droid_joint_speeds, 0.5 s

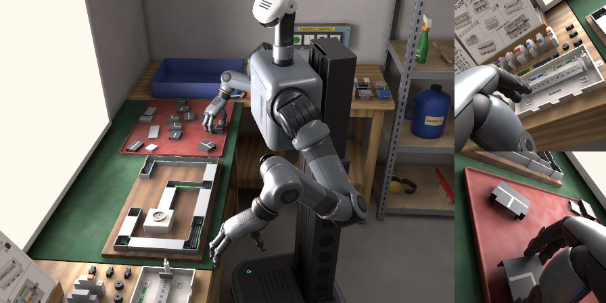R joints -46 15 40 130 73 -79 -59, 213 -459 827, 1 0 -100, 87 49 1, 55, tips 16 11 124, 27 82 125, 6 83 124, -13 40 63. L joints -25 29 55 140 65 -99 -9, 298 504 1024, 0 0 -100, -100 0 0, 96, tips 17 13 122, 29 -106 123, 6 -107 125, -18 -107 121. Torso joints 674. Base. Camera 438 1307 1839, -13 -83 -54, -98 17 -4

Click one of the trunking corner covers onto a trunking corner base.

[0.28, 0.24, -0.08, 0.18, -0.13, -0.11, 0.54, 0.58, 0.000, 0.000, 0.000, 0.000, 0.000, 0.000, 0.000, 0.000, 0.000, 0.000, 0.002, -0.009, 0.00, 0.01, 0.00, 0.00, 0.00, 0.00, 0.01, 0.00, 0.000, 0.000, 0.000, 0.000, 0.000, 0.000, 0.000, 0.000, 0.000, 0.000, 0.000, 0.000, -0.002, 0.000, 0.000, 0.000]
